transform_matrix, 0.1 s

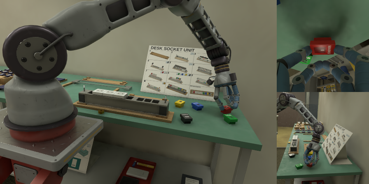R 747 -544 48, -30 -32 -90, 73 -68 0, 42, tips 18 -29 146, 18 29 146, -18 4 146, -18 -6 146. Base. Camera -65 -368 322, 91 27 -30, 30 -95 4
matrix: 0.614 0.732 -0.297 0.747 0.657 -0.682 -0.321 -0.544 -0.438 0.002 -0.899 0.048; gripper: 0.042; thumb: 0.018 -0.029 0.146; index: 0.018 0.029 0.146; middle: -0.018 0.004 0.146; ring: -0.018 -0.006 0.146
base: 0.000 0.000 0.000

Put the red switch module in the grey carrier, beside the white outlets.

matrix: 0.596 0.749 -0.289 0.746 0.673 -0.662 -0.329 -0.533 -0.438 0.002 -0.899 0.085; gripper: 0.027; thumb: 0.018 -0.010 0.140; index: 0.018 0.003 0.137; middle: -0.018 -0.023 0.130; ring: -0.018 0.020 0.131
